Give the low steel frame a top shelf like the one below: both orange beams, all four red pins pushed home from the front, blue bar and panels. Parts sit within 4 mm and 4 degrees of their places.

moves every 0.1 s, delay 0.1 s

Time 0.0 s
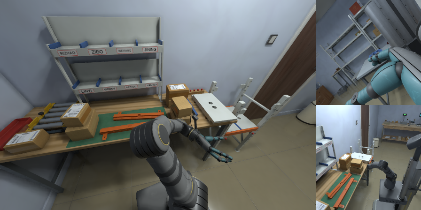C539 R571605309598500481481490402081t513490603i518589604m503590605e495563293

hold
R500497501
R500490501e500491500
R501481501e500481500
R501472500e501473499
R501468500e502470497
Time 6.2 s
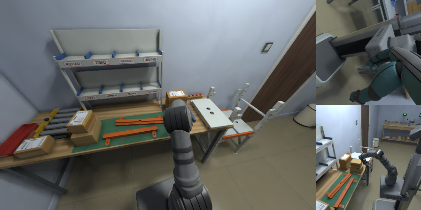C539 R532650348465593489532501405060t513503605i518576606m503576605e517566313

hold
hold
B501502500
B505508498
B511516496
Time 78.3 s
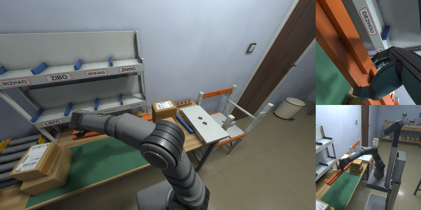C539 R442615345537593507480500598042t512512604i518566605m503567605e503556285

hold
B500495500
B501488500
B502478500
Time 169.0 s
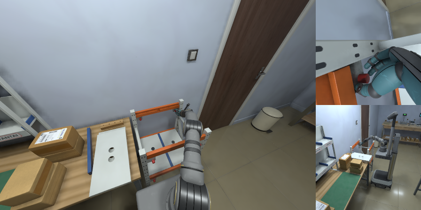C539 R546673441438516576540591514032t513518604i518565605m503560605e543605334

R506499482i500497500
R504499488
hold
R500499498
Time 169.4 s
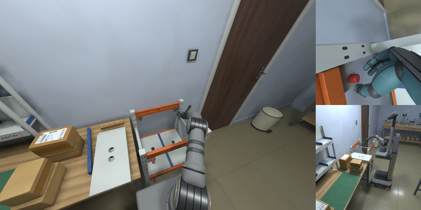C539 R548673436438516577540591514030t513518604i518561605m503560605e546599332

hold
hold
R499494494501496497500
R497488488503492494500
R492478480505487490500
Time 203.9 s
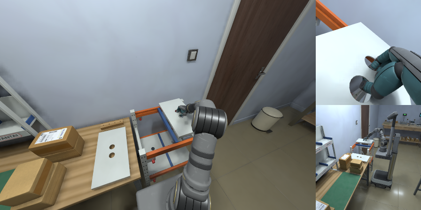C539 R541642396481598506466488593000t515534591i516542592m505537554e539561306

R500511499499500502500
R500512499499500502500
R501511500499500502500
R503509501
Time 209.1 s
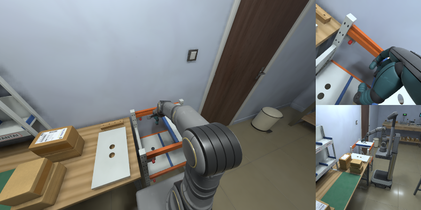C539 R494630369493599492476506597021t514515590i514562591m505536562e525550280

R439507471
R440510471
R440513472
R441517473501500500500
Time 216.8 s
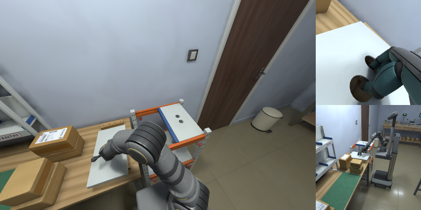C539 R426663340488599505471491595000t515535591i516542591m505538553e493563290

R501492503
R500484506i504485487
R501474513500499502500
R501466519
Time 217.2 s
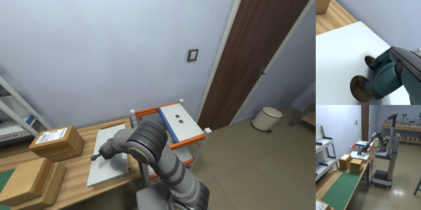C539 R426661341488599505471491595000t515535591i516542592m505538554e494563290

R504458528501498503500i504484487
R506453534501498503500
R512453540501497504500
R518455544i504485487
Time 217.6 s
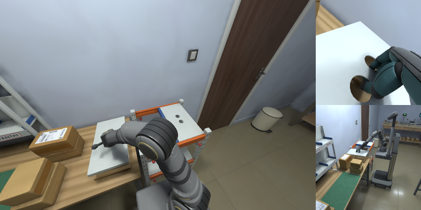C539 R427647350484599506469490595000t515535591i516542592m506538554e500559291

R526460546500498503500
R533465545501498503500
R541472541i504484487
R548477538
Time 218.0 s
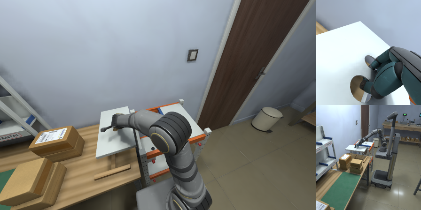C539 R436635365481598506468488594000t515535591i516542592m506538554e508557293

R554483533
R558489529i504485487
R561495523
R564501518
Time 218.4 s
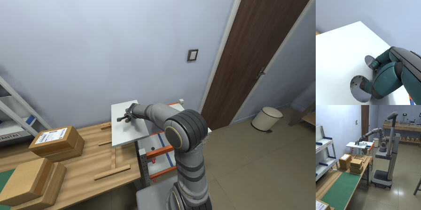C539 R454630376480598506467487594000t515535591i516542592m506538554e518555294

R565505513i504484487
R566509510
R563515506
R560518504i504485487
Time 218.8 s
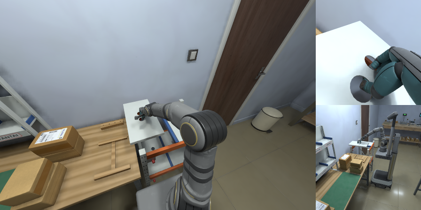C539 R475632380480598506467487594000t515535591i516542592m506538554e528553293

R551519501
R542517500
R529514499i504484487
R519510499
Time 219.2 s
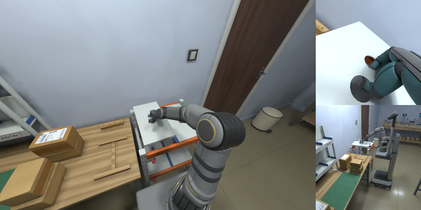C539 R492639381480598507467487594000t515535591i516542592m506538554e539555294

R510505499
R505501500i504485487
Rt503517488
Rt503517487
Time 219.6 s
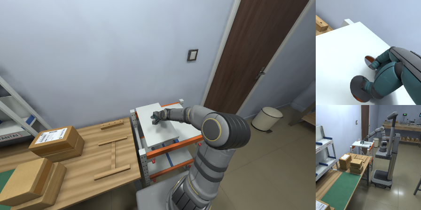C539 R495641380480598506467487594000t515535591i516542592m506538554e543556294

hold
Rt503518487i504484487
R500502500
R499506500
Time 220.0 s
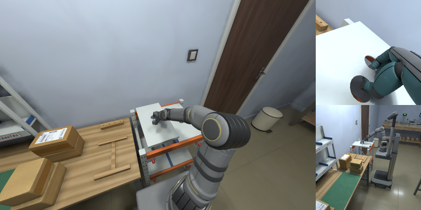C539 R495641380480598506467487594000t515535591i516542592m506538554e543556294

R499511500499500501500t503517487i504485487
R499512500t503517488
R499513500499501501500t503517487
R498512500t503518487i504484487
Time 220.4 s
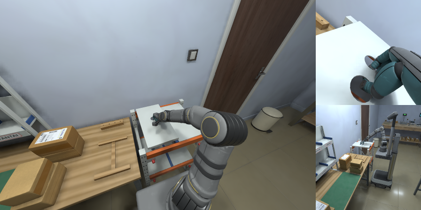C539 R495645380479598506467488594000t515535591i516542592m506538554e543557297

R496509499
R494505498
R492502497t503517488i504485488
R492502497
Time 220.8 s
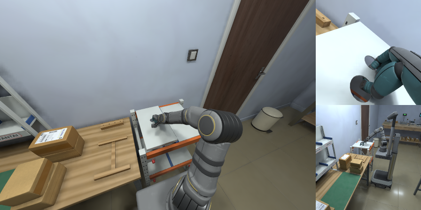C539 R493649380479598505468488594000t515535591i516542592m506538554e542558299

R494506498499500500500
R498510500i504485487
R499509502
R498506504t503518487
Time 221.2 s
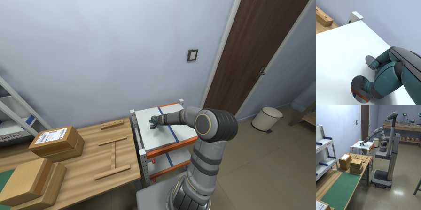C539 R492652379479598505468489594000t515535591i516542592m506538554e540558300

R499506504i504484487
R500508502
R502509500501500500500t503517487i504485487
R502508499503500501500
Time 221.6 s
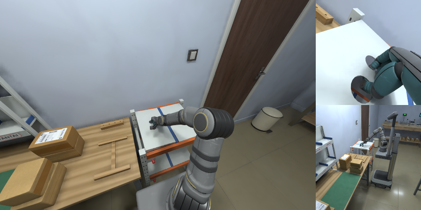C539 R491655380479598504468489594000t515535591i516542592m506538554e540560303

R502505499e500502503
R501503499t503518487i504484487
R500501500501500500500
hold
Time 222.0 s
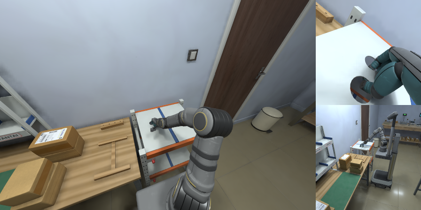C539 R492657380478597507468486594000t515535591i516542592m506538554e541561305

Rt503517487i504485487
hold
Rt503518487i504484487
R500501500i504485487
Rt502510493i502493493m500500502
Rt500494500i499510499m500499503
Rt499481500i498520500m500500505
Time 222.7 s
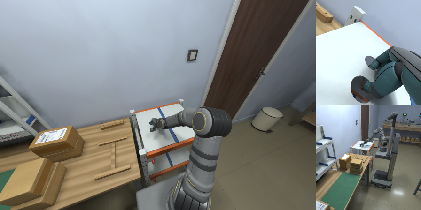C539 R492657380478597508468485594000t515535591i516542591m505538554e540561305

Rt499479501i497522500m500500504
Rt499482501i498520499m500500504
Rt499491500i499509500m500500504
Rt500497499i500502500m500500505
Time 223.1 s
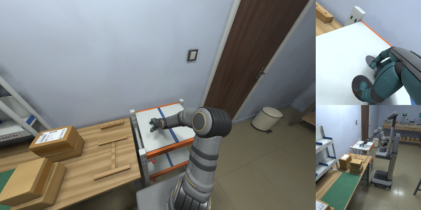C539 R492657380478597508468485594022t514516591i513564591m505537558e540561305

Rt500498499m499500505
R501501500i500498500m499501506
Rm499501506
Rm500501506
hold
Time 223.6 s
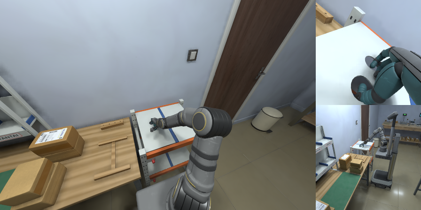C539 R492657381478597508468485594024t514514590i513566591m505536562e540560305

Rt499497500
R500501500
R501495498t500496500m500502504
R501487497t499492500i499504500
R501475497t501486505i500509506
R501464497t499480510i499514513m500500498
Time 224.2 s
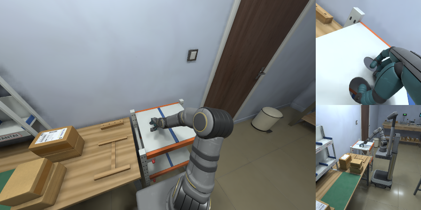C539 R492655380478597508468485594027t513512591i513566591m505537566e540560303

R503454493502500501500t498480511i500511513m500499497
R505450488505500502500t500492508m500499497
R507454480508500503500t500500504i500503502
R509461475509500504500i500501500m500500499
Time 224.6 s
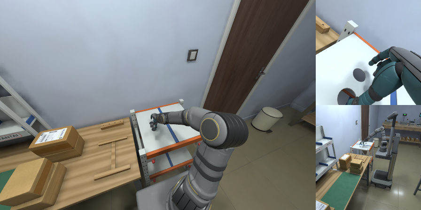C539 R492641378477597510469483593055t512491602i512582605m505537564e542555293

R509468472510500504500t500503501i500501500
R509471473510500504500
R508474476510500503500
R506482483507500502500
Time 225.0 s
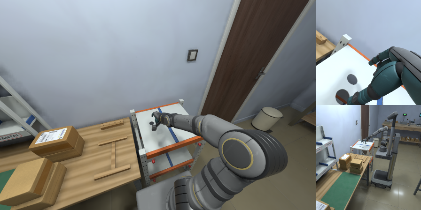C539 R495629369474594521470471591052t513496604i512583605m505537563e548553277

R504490492
hold
R500499501
hold
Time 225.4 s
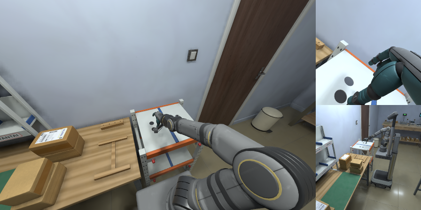C539 R497625365472592527470465589051t513496604i512583605m505537563e550554269

hold
hold
hold
hold
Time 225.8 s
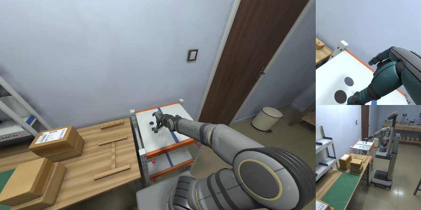C539 R496624365472592527470465589051t513496604i512583605m505537563e550554269

R500500501
hold
hold
hold
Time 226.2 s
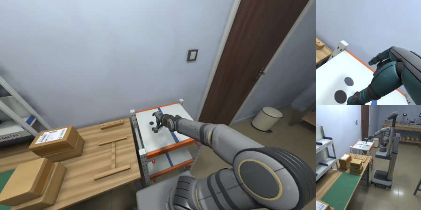C539 R496624365472592527470465589051t513496604i512583605m505537563e550554269

done
